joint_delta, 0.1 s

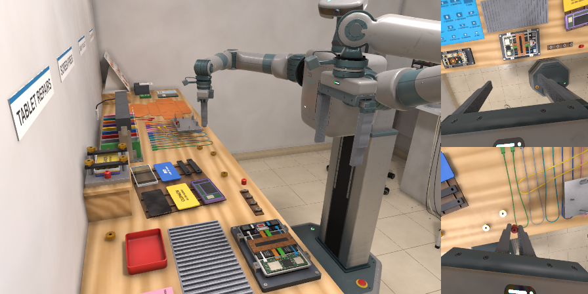R joints 87 69 -87 124 -90 91 -105, 476 -373 868, 0 0 -100, -35 -94 0, 19. L joints 8 108 14 123 -63 98 -144, 371 474 1071, 0 0 -100, 0 -100 0, 128. Torso joints 615. Base. Camera 829 1059 1361, -27 -88 -39, -96 29 1

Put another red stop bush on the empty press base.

R492559508427500499498492 L499501500500500499500500 B500500500
